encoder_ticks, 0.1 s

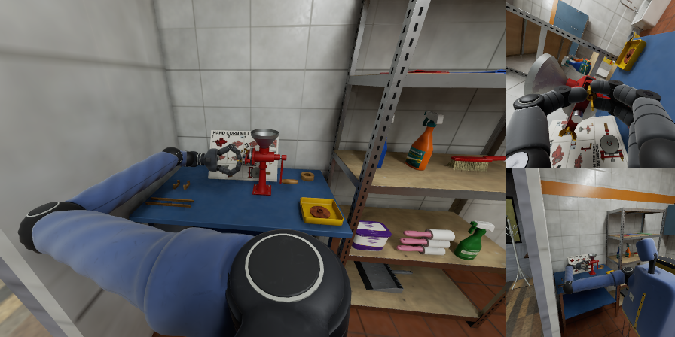R joints 82 3 88 94 29 70 97, 347 -868 199, -98 -20 -2, -6 34 -94, 6, tips 0 -17 158, 15 9 159, -15 15 160. Torso joints 504. Base. Head -75 25. Camera 80 -95 551, 23 -87 -43, -97 -26 0
2980,2083,3046,3112,2374,2840,3148,6,0,-17,158,15,9,159,-15,15,160,504,0,0,2048,1196,2336

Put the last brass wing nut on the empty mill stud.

2986,2083,3046,3114,2373,2834,3150,0,0,-15,157,15,7,158,-15,12,158,504,0,0,2048,1197,2336
